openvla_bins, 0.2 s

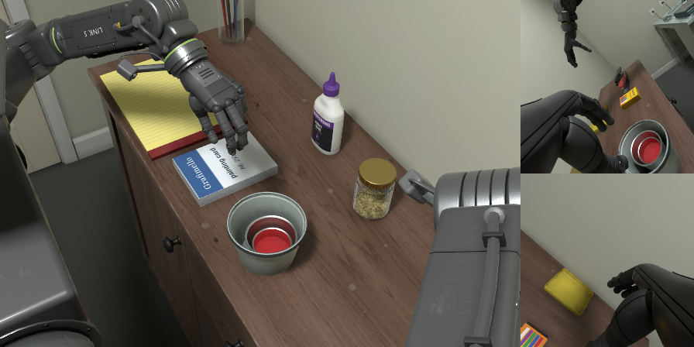R 241 107 570, 0 68 73, 87 -37 34, 81, tips 13 -10 103, 18 89 104, 3 90 105, -11 90 102, -24 88 86. L -53 -47 847, 23 82 53, -65 -28 71, 39, tips 13 -13 104, 20 -65 105, 5 -65 105, -9 -34 56, -18 -33 50. Camera 790, -1 -68 -73

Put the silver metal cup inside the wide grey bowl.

done
